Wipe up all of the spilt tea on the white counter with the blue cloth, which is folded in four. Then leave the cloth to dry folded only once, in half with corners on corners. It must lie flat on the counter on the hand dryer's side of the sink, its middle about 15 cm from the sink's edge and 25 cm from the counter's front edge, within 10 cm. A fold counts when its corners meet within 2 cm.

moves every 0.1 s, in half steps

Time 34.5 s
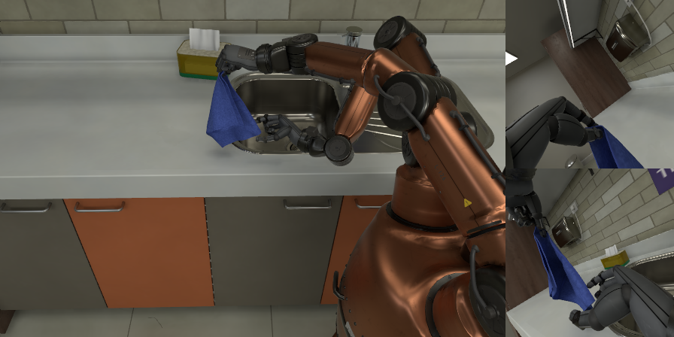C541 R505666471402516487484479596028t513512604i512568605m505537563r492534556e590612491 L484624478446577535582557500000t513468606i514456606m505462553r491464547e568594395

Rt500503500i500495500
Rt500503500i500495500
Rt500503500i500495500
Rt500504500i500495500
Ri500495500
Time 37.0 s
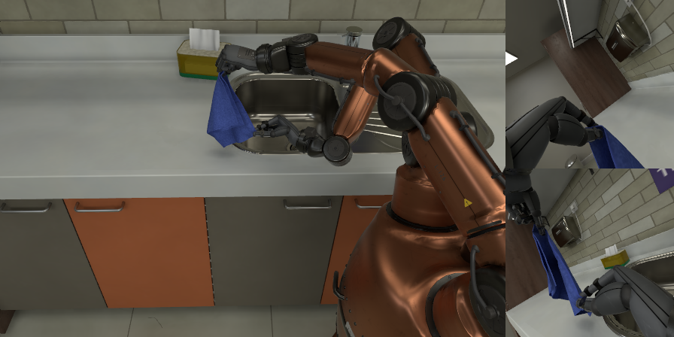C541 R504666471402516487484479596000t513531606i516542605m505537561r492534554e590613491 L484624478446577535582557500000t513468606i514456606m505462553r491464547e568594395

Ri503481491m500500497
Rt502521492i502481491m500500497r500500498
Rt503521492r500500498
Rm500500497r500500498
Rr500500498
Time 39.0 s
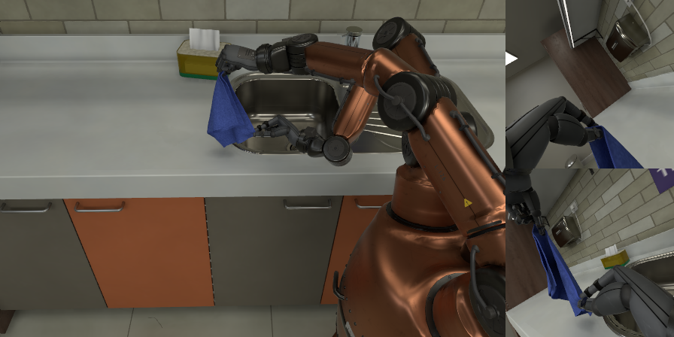C541 R504666472402517487483479596000t510532605i514541605m505538553r492536547e590613491 L484624478446577535582557500000t513468606i514456606m505462553r491464547e568594395

R485462555524488490500 L485506492510500497500
R482456563530486488500 L482508491512500496500
R482458563530486489500 L480506492512500496500
R479460562530486489500e505442478 L478508491513500496500
R473462558528486488500 L478512491513500496500e496506502
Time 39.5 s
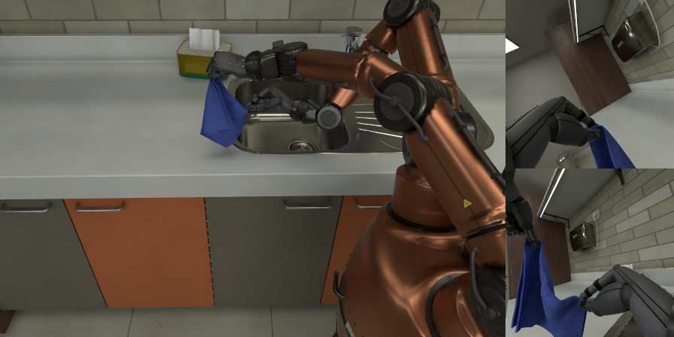C541 R499656489407531481468456584000t510532605i514541605m505538553r492536547e591593485 L478626476449574544584554506000t513468606i514456606m505462553r491464547e566594394

R463464556530486488500 L478514491513500496500e496508502
R455468554530486489500 L476514492513502496500e492510502
R448474553530488489500 L470518488513500496500
R443478551530488489500 L470520488513500496500
R439478548530486489500 L470520488513500496500
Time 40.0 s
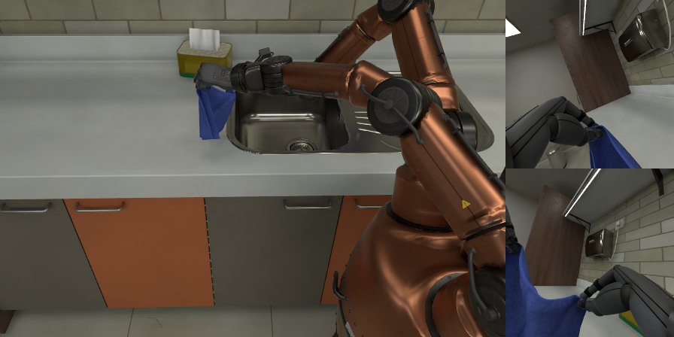C541 R485649503414546480452439563000t510532605i514541605m505538553r492536547e586587482 L471631474453570553586549512000t513468606i514456606m505462553r491464547e564597394

R438480546530486489500 L469522487513500496500
R435484539530488488500 L469522487516500496500
R431490532530488488500 L467526487516502496500
R428496520530486489500 L466528486513502496500
R422500510530486489500 L465530484513500496500
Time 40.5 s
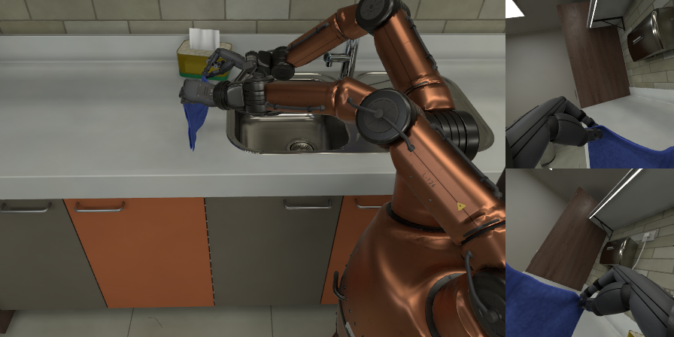C541 R466647512422560484439430537000t510532605i514541605m505538553r492536547e574593483 L462638471456564563588544517000t512468606i514456606m505462553r491464547e560603395

R419504502530488489500 L462530483514500497500
R417506499530488489500 L462532483514500497500
R416508497530488489500 L462532483515500495500
R415508495530488489500 L462530483515500495500
R415510495530486488500 L462530483516500496500
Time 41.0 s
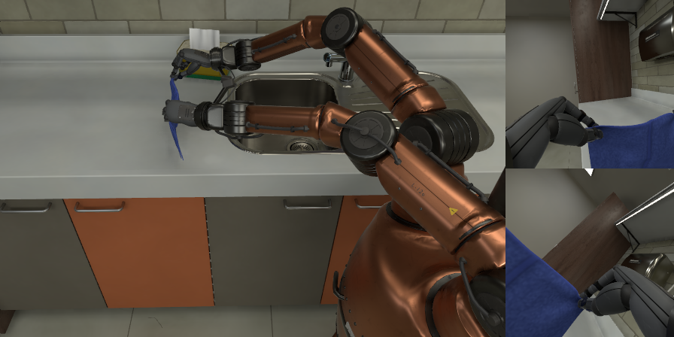C541 R443650512430571493428431508000t510532605i514541605m505538553r492536547e555602480 L452647467459557571590537523000t512468606i514456606m505462553r491464547e554615394

R422508496526488489500 L466530486514500497500
R452502497517494494500 L479518490508500498500
hold
hold
L502500499
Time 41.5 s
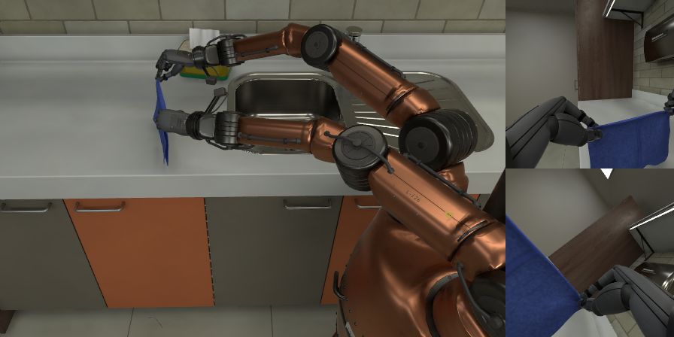C541 R435651511433575497426433498000t510532605i514541605m505538553r492536547e544609475 L449650466460554574591535524000t512468606i514456606m505462553r491464547e551622393

hold
hold
hold
L502496499
hold
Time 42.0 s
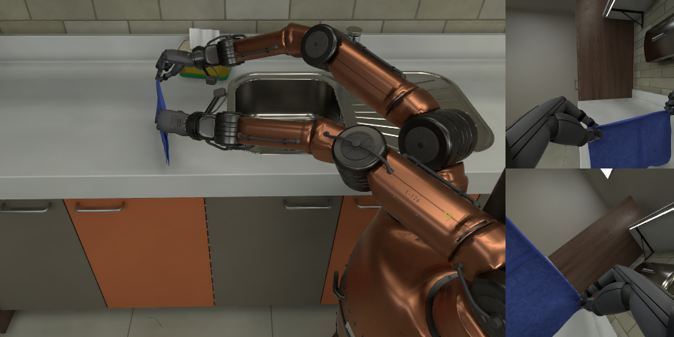C541 R435651511433575497426433498000t510532605i514541605m505538553r492536547e544609475 L448650466460554574591535524000t512468606i514456606m505462553r491464547e551622393

R500500500
hold
hold
hold
hold
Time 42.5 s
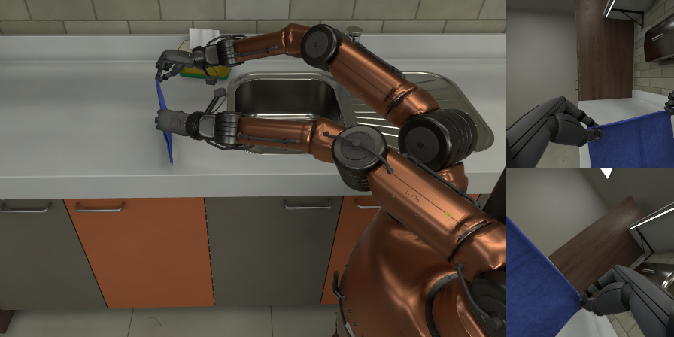C541 R435651511433575497426433498000t510532605i514541605m505538553r492536547e544609475 L448650466460554574591535524000t512468606i514456606m505462553r491464547e551622393

hold
hold
hold
hold
hold
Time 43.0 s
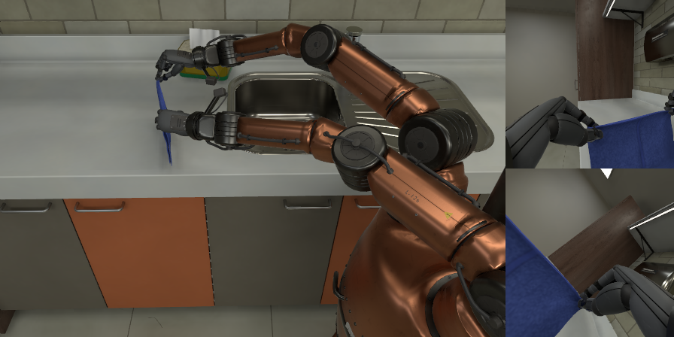C541 R435651511433575497426433498000t510532605i514541605m505538553r492536547e544609475 L448650466460554574591535524000t512468606i514456606m505462553r491464547e551622393

hold
hold
hold
hold
hold
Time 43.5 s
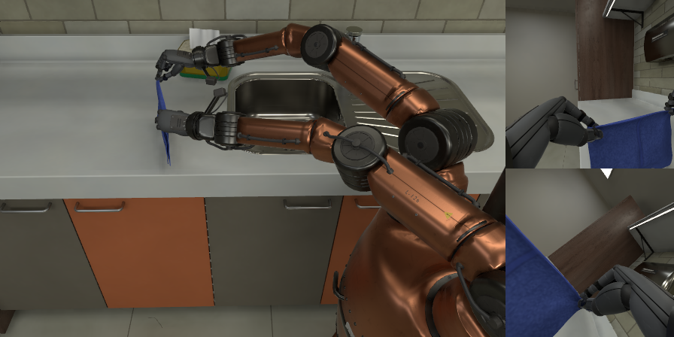C541 R435651511433575497426433498000t510532605i514541605m505538553r492536547e544609475 L448650466460554574591535524000t512468606i514456606m505462553r491464547e551622393

hold
hold
hold
hold
hold
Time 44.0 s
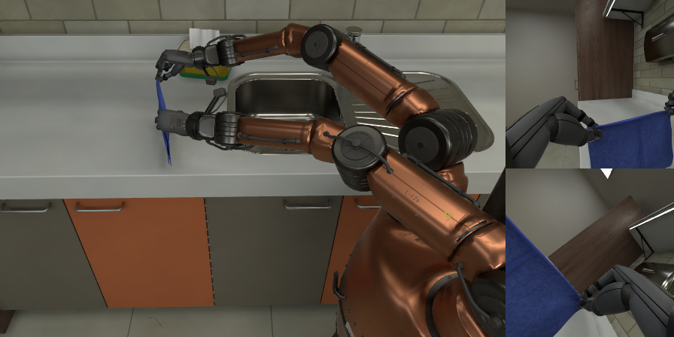C541 R435651511433575497426433498000t510532605i514541605m505538553r492536547e544609475 L448650466460554574591535524000t512468606i514456606m505462553r491464547e551622393

hold
hold
L502500499
Le496490497
Le494490496
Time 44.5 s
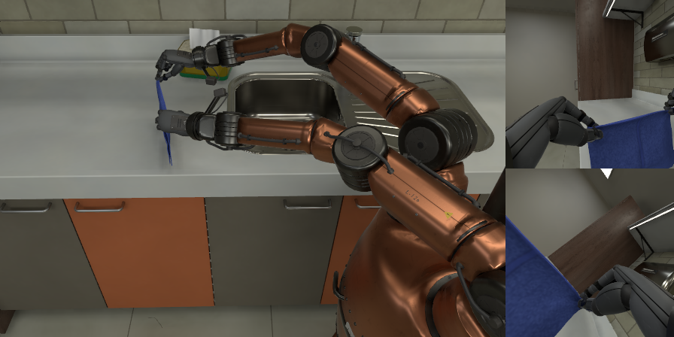C541 R435651511433575497426433498000t510532605i514541605m505538553r492536547e544609475 L449650466460554574591535524000t512468606i514456606m505462553r491464547e551622393

Le494488496
Le494488496
L502500499e493488495
Le493488495
Re500500500 L503502501e459444467
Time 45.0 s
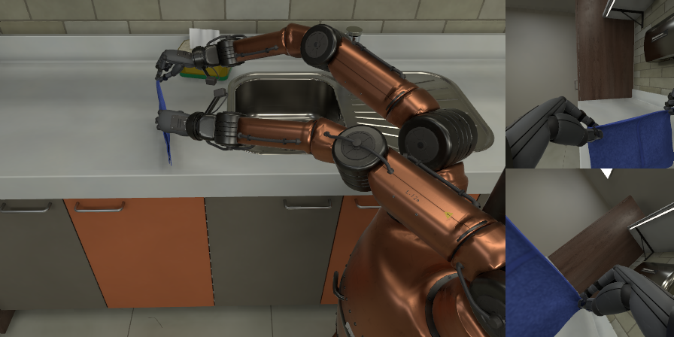C541 R435651511433575497426433498000t510532605i514541605m505538553r492536547e544609475 L448651465460554574591534524000t512468606i514456606m505462553r491464547e551623393

Le451438460
L509484513e454444461
L512474519504508504500e463460467
Le474478475
R508508503 L509504504499502498500
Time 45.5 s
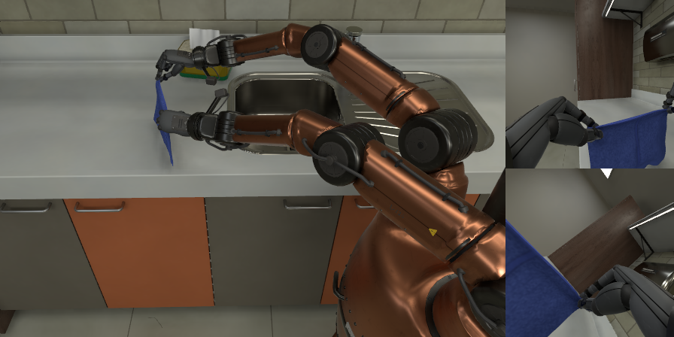C541 R435651512433575498426433498000t510532605i514541605m505538553r492536547e544609475 L449650466460554574591535524000t512468606i514456606m505462553r491464547e542613386

R516516505501498497500 L517514507498500496500
R529522508 L529520510497498495500
R537520511498498496500 L538520510497498495500
R544520512497498495500 L545518514497500495500
R547520514497498495500e531494518 L547520514496500493500
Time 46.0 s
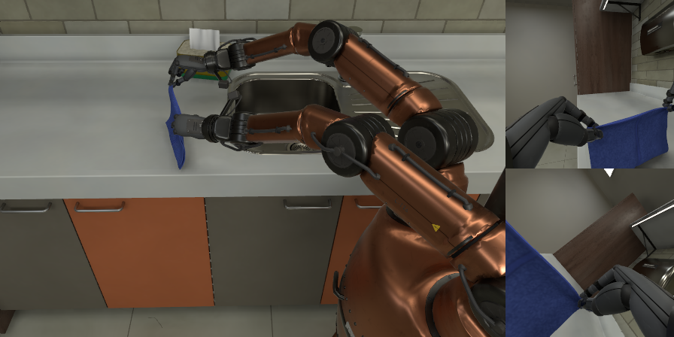C541 R444657514436577496423436497000t510532605i514541605m505538553r492536547e548608478 L458656469462558572592531524000t512468606i514456606m505462553r491464547e546611388

R550526515496496493500 L550528515496498491500
R553536516496496491500 L553536516496498491500
R553544516496496491500 L553542516495498489500
R551548517496496491500 L553546516495498489500
R548548516496496491500 L550546515495498489500
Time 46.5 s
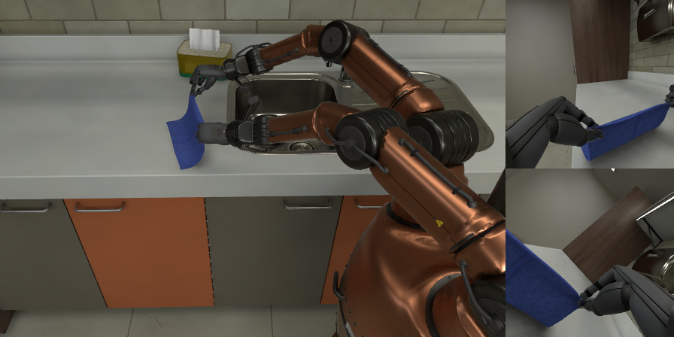C541 R458668519442581490419442497000t510532605i514542605m505538553r492536547e555609482 L472667473466564569594523525000t512468606i514456606m505462553r491464547e552610392

R545546514494496492500 L547546514495498489500
R539542512496496491500 L541542511495498489500
R537540511496496491500 L537540511495500489500
R534540510496498491500 L534538510495500489500
R534540510496498491500 L532540511496500491500
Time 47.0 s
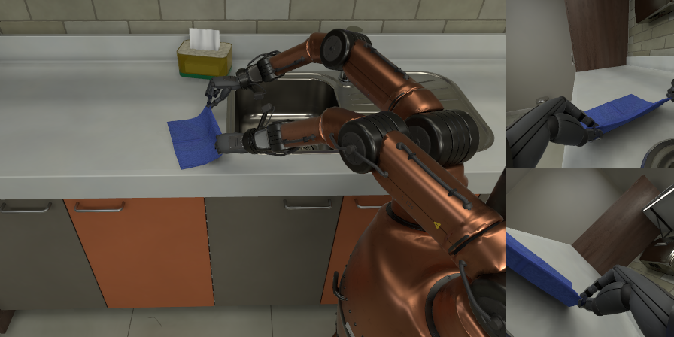C541 R469680522450585485414449497000t510532605i514542605m505538553r492536547e557615484 L482679476472571565596515525000t512468606i514456606m505462553r491464547e554614394

R532540511496496491500 L533538513496500491500
R532540511496496491500 L534538510495498489500
R523526506 L523526506
R511510504498500496500
hold
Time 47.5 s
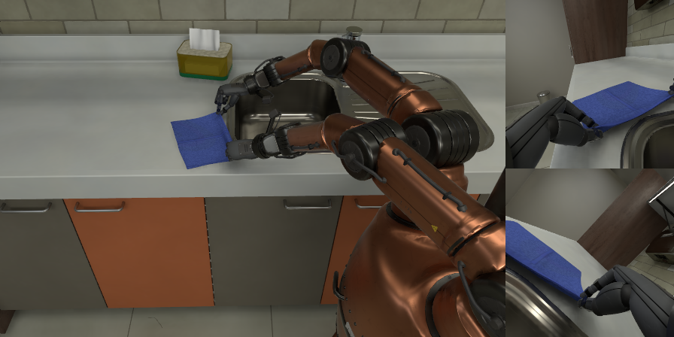C541 R475687524455587481412453497000t510532605i514542605m505538553r492536547e558620484 L488687478475574563596510526000t512468606i514456606m505462553r491464547e555619395

hold
hold
hold
hold
hold
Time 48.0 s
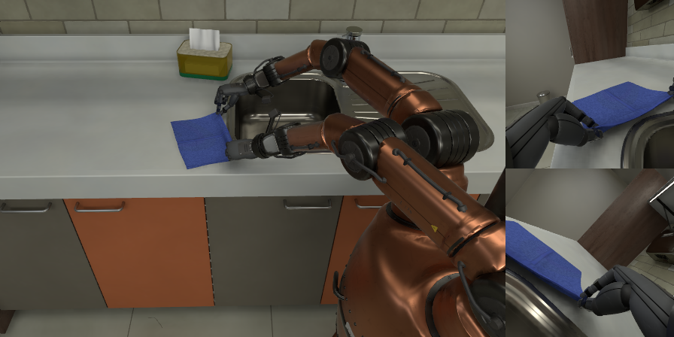C541 R475687524455587481412454497000t510532605i514542605m505538553r492536547e557620484 L488686478475574563596510526000t512468606i514456606m505462553r491464547e555619395

hold
R500498500501500502500t504519492i503483492 Lt502479492i503519492
Rt503510495i501492496m500499503r500499503 Lt502488495i502510496m500501503r500501502
Rt502497499i499507500m500500505r500499505 Lt500502498i499494500m500500505r500501504
Rt502489500i498515500m500499508r500498507 Lt500509499i498486500m500502507r500502507
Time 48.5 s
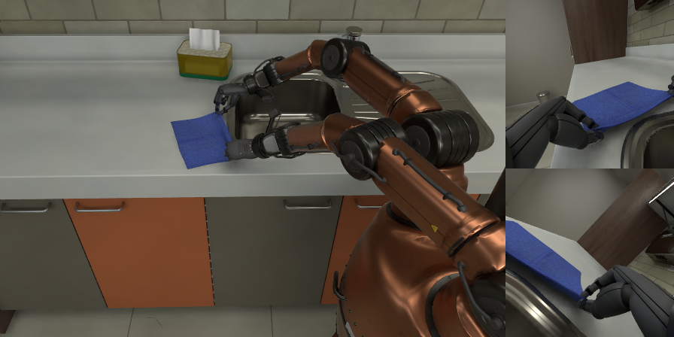C541 R475687524454587482412453497000t511531604i514545605m505537557r492535550e558620484 L488686478475574563596510526000t513471605i514456606m506463556r491465550e555619395

Rt503488500i499516500m500498505r500498506 Lt500509499i498482500m500501506r500502506
Rm500500504r500499504 Li499487498m500500505r500501504
Rt501497500i500504500m500500502 Li500495499m500500502r500500502
Lt500501500m500500501
R505494502t500492500i500508500 L506496499t500508500i500493500
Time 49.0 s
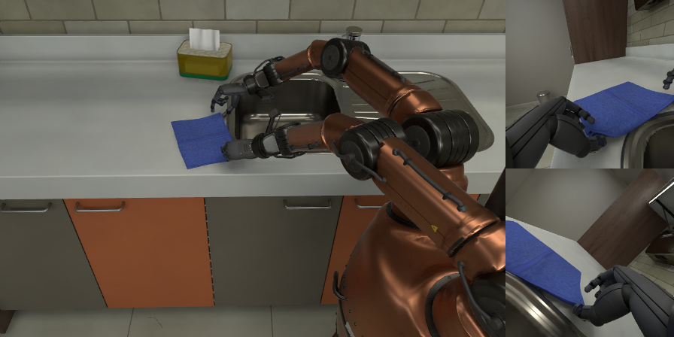C541 R475687524454587482412453497014t513520604i513558605m505536562r492534555e558620484 L488686478475574563596510526014t513479604i513441605m506464562r491466555e555619395

R521482510t500490500i500510500 L526482498t500510500i500490500
R531474518498502501500 L541470493t500508500i500493500
R525474514494510501500 L539464480t500512500i500489500
R510480502487518500500e521468505 L527466464
R492482493485526501500e520462504 L515466450
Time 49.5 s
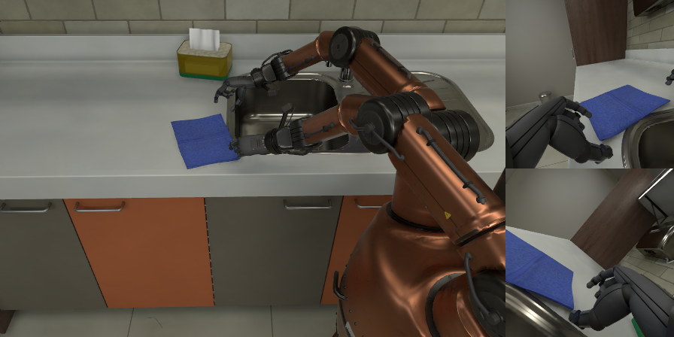C541 R479682526452585480412453509029t513511604i513568605m505536562r492534555e562614486 L496678472475574563596511526038t513495605i513426605m506464562r491466555e561604395

R485488487482530500500 L509466442t500503500
R483490484480530501500 L508466440499502498500
R483490484480532501500 L507466438
R483488484482532500500 L507466438
R483490484482530500500 L507466438
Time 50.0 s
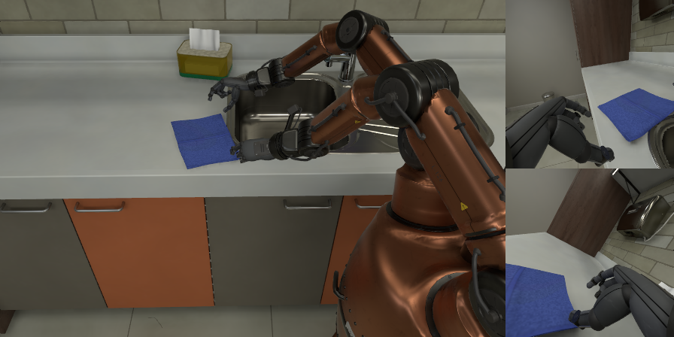C541 R474679522446582481420457542029t513511604i513568605m505536562r492534555e565605485 L498669456476574563596510525040t512497605i513425605m506464562r491466555e564586389

R483490484482530500500 L507466438
R483490484479532499500 L506466441
R482492482479532499500 L506468441
R481494480482530500500 L506470445
R479500479482530500500 L505476457
